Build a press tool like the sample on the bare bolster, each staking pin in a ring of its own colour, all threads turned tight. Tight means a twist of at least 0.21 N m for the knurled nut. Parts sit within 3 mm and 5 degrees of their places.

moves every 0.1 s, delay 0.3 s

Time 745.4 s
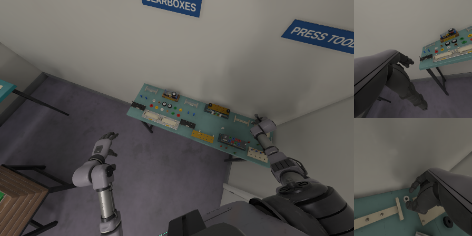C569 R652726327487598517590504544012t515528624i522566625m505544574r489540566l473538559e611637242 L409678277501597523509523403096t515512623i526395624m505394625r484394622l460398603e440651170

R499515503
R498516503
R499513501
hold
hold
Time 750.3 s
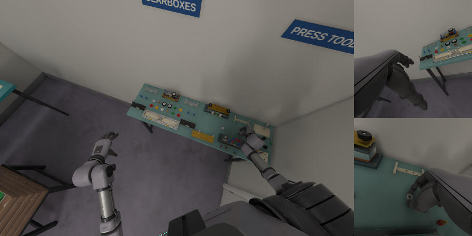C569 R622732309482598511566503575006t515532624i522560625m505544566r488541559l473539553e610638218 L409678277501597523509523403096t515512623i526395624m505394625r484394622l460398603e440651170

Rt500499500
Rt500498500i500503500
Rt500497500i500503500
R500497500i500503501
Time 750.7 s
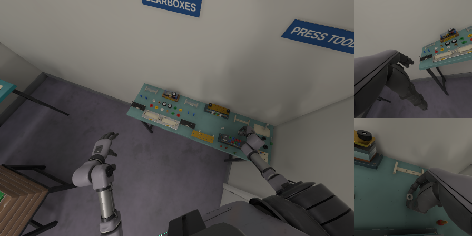C569 R622732309482598511566504575007t515530624i522561625m505544566r488541559l473539553e610638218 L409678277501597523509523403096t515512623i526395624m505394625r484394622l460398603e440651170

R500490500i500503501
R500489500m500500502r500499502l500499502
R500493500t500501501i500499500m500499505r500499504l500499504
Ri500499500m500500506r500499505l500499504
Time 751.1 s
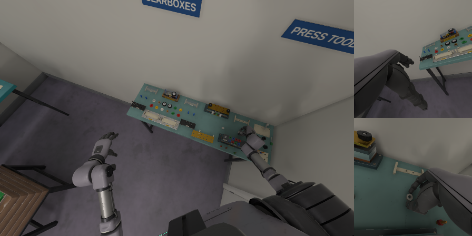C569 R622731309482598511566504575011t515528624i522564626m505544566r488541559l473539553e611638218 L409678277501597523509523403096t515512623i526395624m505394625r484394622l460398603e440651170

Rt500501500m500500505r500500504l500500503
Rl500500502
R501498500m500500502
R501493500r500500501
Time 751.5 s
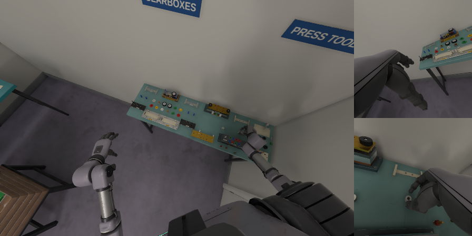C569 R622728309482598511566504575011t515528625i522564626m505544572r489540564l473538557e613636217 L409677277501597523509523403096t515512623i526395624m505394625r484394622l460398603e440651170

R501492500
R500495500
hold
hold
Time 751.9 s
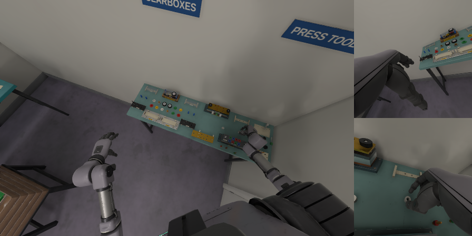C569 R622727309483598511566504575010t515529624i522564626m505544574r489540566l473538559e614635216 L409678277501597523509523403096t515512623i526395624m505394625r484394622l460398603e440651170

Rl500500501
Rt500499500i500502500
Rt499490502i501512502m500501511
Rt499476502i502526502m500514535
Rt500467500i503534499m500537547
Rt501470496i502525497m500557535
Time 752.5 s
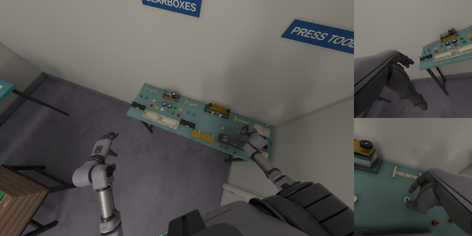C569 R622726309482598511566504575011t515529624i522565626m505544574r489540566l473538560e615635216 L409678277501597523509523403096t515512623i526395624m505394625r484394622l460398603e440651170

Rt501482497i502515497m500545515
Rt500492498m500527501
Rm500510499
hold
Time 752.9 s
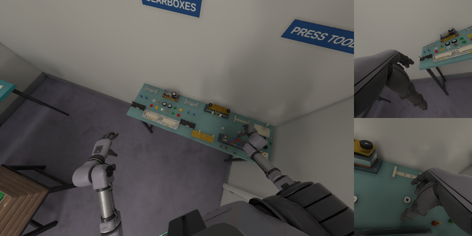C569 R622726309482598511566504575079t515496625i525600626m505580624r489540566l473538560e615635216 L409678277501597523509523403096t515512623i526395624m505394625r484394622l460398603e440651170

hold
hold
R500500500500502499500t500503501i499492501m500496500
R500500500499504498500t500506501i499489501m500493500
R499500500499504498500t500509501i499488501m500490500
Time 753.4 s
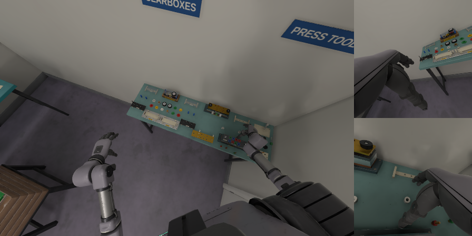C569 R622726309482598511566504575096t515488623i526606624m505606625r489540566l473538560e615635216 L409678277501597523509523403096t515512623i526395624m505394625r484394622l460398603e440651170

R499500500499504498500t500510500i499490500m500490500
R499500500499504498500t500510500i499490500m500489500
R499500500498505497500t500510500i499490500m500489500
R498500500498505497500t500511500i499489500m500489500
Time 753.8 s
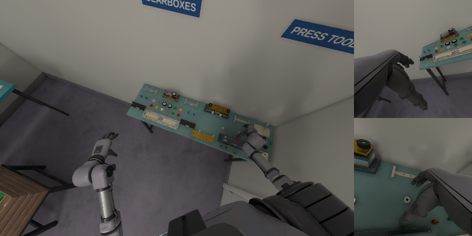C569 R622726309485598511569503573087t515494624i525594625m505599625r489540566l473538560e614636216 L409678277501597523509523403096t515512623i526395624m505394625r484394622l460398603e440651170

R499500500498505498500t500511500i499489500m500490500
R500500500498504498500t500511500i499489500m500490500
R500500500498504498500t500510500i499490500m500489500
R499500500499504498500t500510500i500495500m500489500
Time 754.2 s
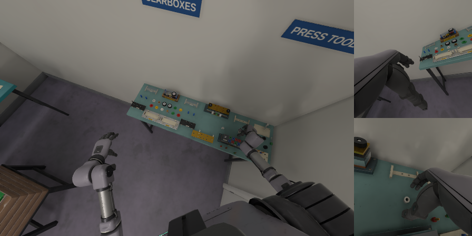C569 R622726309489599509573502568061t515507624i524581625m505585625r489540566l473538560e611637216 L409678277501597523509523403096t515512623i526395624m505394625r484394622l460398603e440651170

R499500500499505498500t500510500i500496500m500495500
R499500500498505498500t500503500m500495500
R499500500498504498500t500503500
R499500500498504498500t500503499i500498499m500497499l500500499
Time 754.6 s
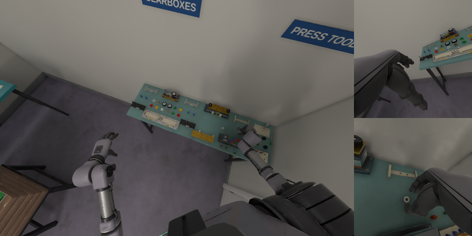C569 R622726309492599508577501563034t515520624i522568625m505571625r489540566l473538560e610639217 L409678277501597523509523403096t515512623i526395624m505394625r484394622l460398603e440651170

R500501500498504498500t500501500i500500499m500499500
R499501500498505498500t500501500i500501500
R499500500498505498500i500501501
R499500500498504498500l500500501
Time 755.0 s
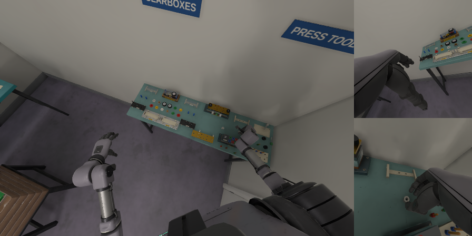C569 R621726309495600505581501558025t515526624i522566625m505566625r489540566l473538560e607640218 L409678277501597523509523403096t515512623i526395624m505394625r484394622l460398603e440651170

R500500500498504499500
R500500500498505499500
R499500500498504498500
hold
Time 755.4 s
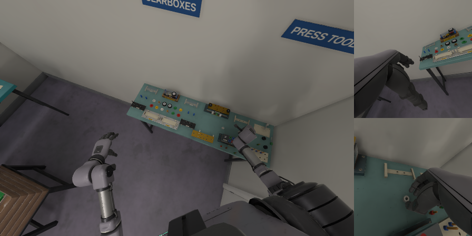C569 R621726309498600503585500553025t515527624i522567626m505566625r489540566l473538559e605642220 L409678277501597523509523403096t515512623i526395624m505394625r484394622l460398603e440651170

R499500500500501500500
R501500500
hold
R500501501
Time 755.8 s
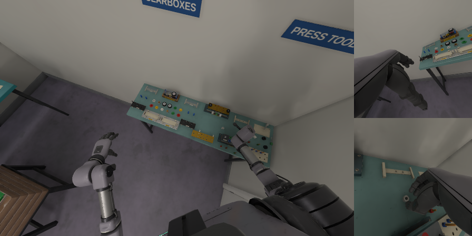C569 R621726309500600501587500548024t515527624i522566626m505566625r489540566l473538560e603643222 L409678277501597523509523403096t515512623i526395624m505394625r484394622l460398603e440651170

R499507503499500500500
R498513504
R498515504
R499512501
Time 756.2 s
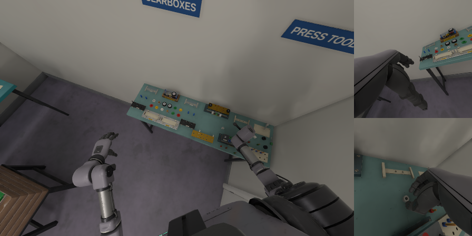C569 R621726309500600501588500548024t515527624i522566626m505566625r489540566l473538560e603643222 L409678277501597523509523403096t515512623i526395624m505394625r484394622l460398603e440651170

R500507499
hold
hold
Rt499502500i500498500m500498500
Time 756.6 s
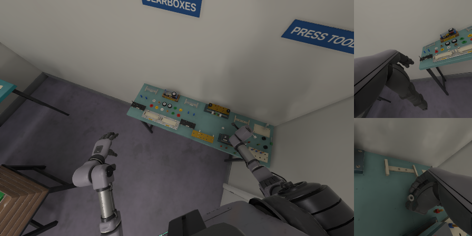C569 R621732310500600500588500548024t515527624i522566626m505566625r489540566l473538560e599646225 L409678277501597523509523403096t515512623i526395624m505394625r484394622l460398603e440651170

Rt500505500i499495500m500495500
Rm500495500
Rt500505500i499493500m500495500
Rt500504500i499493499m500495500
Rt500504500i499492499m500495500
Rt500499500i499493500m500500499
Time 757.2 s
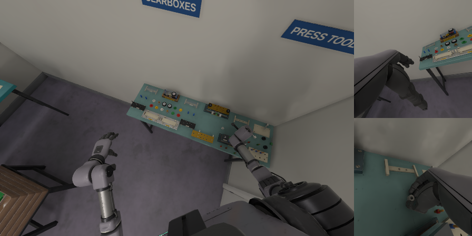C569 R621732310500600500588500548018t515530624i522564626m505562625r489540566l473538560e599646225 L409678278502597523509523403096t515512623i526395624m505394625r484394622l460398603e440651170

Rt500503499i500498499m500497499
Rt500509497i500497498m500496498r500500498l500500498
Rt501514496i500495497m500494498r500500497
Rr500500497l500500497
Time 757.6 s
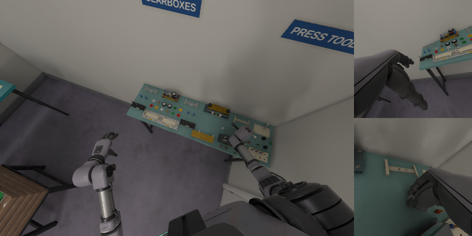C569 R621732310500600500588500548012t515532625i521558626m505559626r489540566l473538560e599646225 L409678278502597523509523403096t515512623i526395624m505394625r484394622l460398603e440651169

R500502499r500500497
Rr500500497l500500498
Rr500500497l500500498
hold
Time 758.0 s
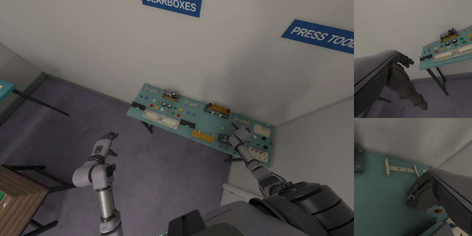C569 R620732310500600500588500548011t515533624i521558625m505558625r489540563l473538558e599646225 L409678277501597523509523403096t515512623i526395624m505394625r484394622l460398603e440651170

R500500499r500501497l500500498
R500492499
R500481497r500501498l500501498
R500471488500502500500
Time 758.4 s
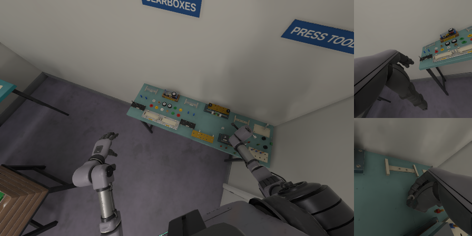C569 R620732310500600500588500548011t515533624i521558625m505558625r489540559l473538555e599646225 L409678277501597523509523403096t515512623i526395624m505394625r484394622l460398603e440651170

R500467476500505500500m500494497r500501499l500501498
R499469465500507500500
R498473460500507500500
R498475458499508500500r500501499l500501499
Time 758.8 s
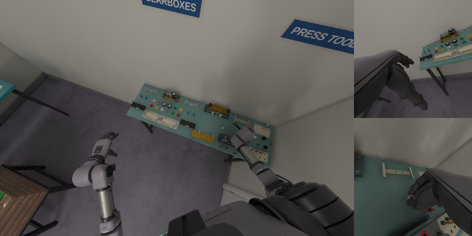C569 R620723307500600500589500546010t515533624i521558625m505559626r488542557l473539553e603643221 L409677278502597523509523403096t515512623i526395624m505394625r484394622l460398603e440651169

R498476459499508500500
R499486471500506500500
R499496481500504500500
R500501492
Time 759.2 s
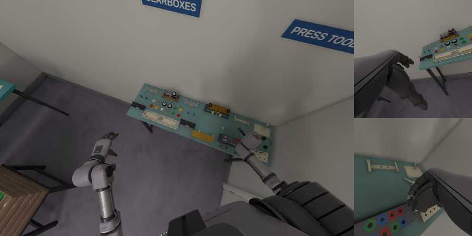C569 R620712291500600500593500536010t515533624i521558625m505558625r488543556l472540551e613634208 L409678277502597523509523403096t515512623i526395624m505394625r484394622l460398603e440651170

hold
hold
hold
R499504501498500500500
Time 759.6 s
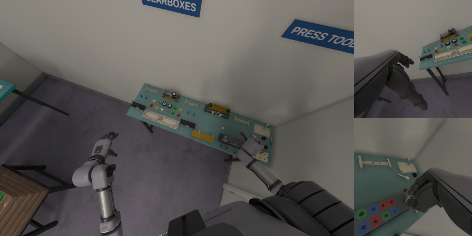C569 R619710284500600500595500532010t515533624i521558625m505558625r488543556l472540551e616630203 L409677277501597523509523403096t515512623i526395624m505394625r484394622l460398603e440651170

R499508501
R499510501
R500509500
R501506500
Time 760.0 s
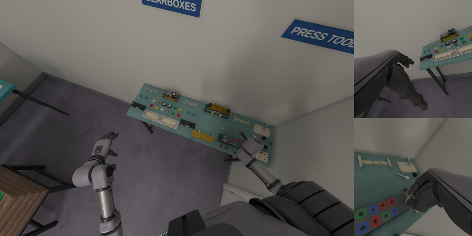C569 R619711284500600499595500532010t515533624i521558625m505558625r488543556l472540551e616630203 L409678277501597523509523403096t515512623i526395624m505394625r484394622l460398603e440651170

R500502500
hold
hold
hold
